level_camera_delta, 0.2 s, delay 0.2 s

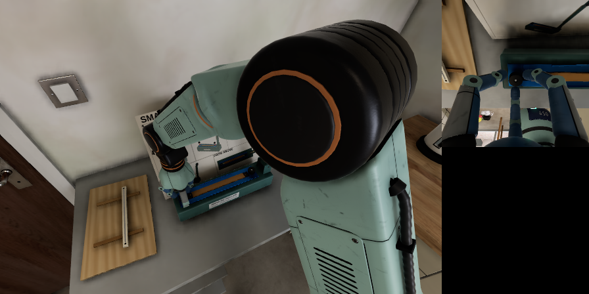R -120 546 334, 0 100 0, 100 -1 -8, 32, tips 0 -24 147, 20 12 147, -20 12 147. Base. Camera 635, 0 71 71, 100 0 0

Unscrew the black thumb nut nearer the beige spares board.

R500503500500500500494t500505500i496497500m504497500 B500500500
